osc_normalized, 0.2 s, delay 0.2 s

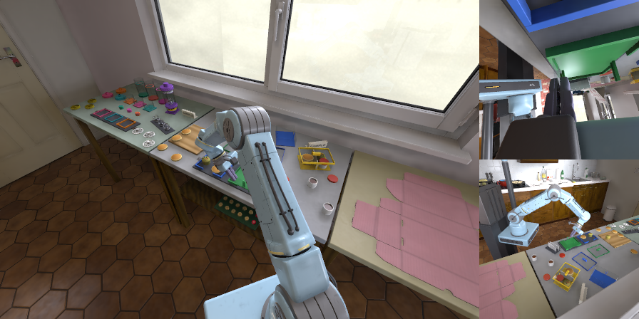R 566 8 850, -45 -41 -79, 66 -76 2, 2. Base. Head -18 42. Camera 19 159 1462, 71 -23 -67, -31 -95 0

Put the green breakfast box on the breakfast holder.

[0.000, 0.000, 0.006, 0.005, -0.001, -0.001, 0.53, 0.000, 0.000, 0.000, 0.000, 0.000]
